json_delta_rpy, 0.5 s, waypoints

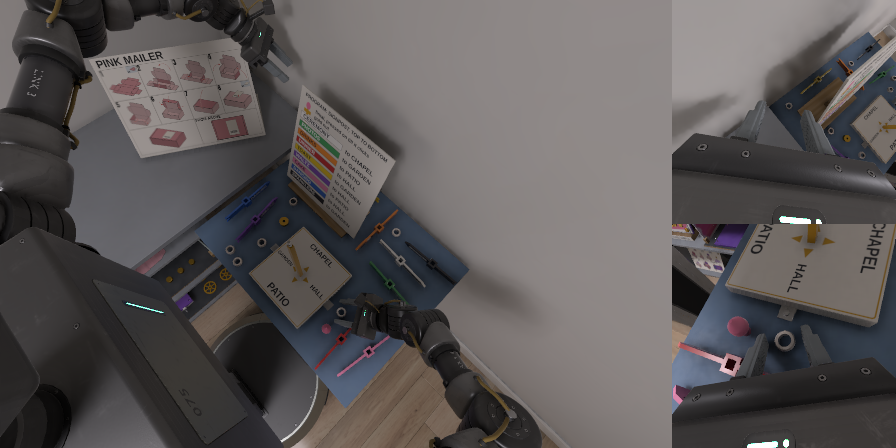R 374 -69 16, -36 61 -71, 87 50 0, 47. L 677 476 315, 41 -49 -77, -76 -65 0, 50. Base. Camera 267 -131 961, 28 26 -92, 72 -69 2

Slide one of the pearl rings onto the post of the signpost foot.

{"right": {"position": {"x": 0.0, "y": 0.2, "z": 0.8}, "grip": 0.00}, "left": {"position": {"x": 0.0, "y": 0.1, "z": -0.1}}}
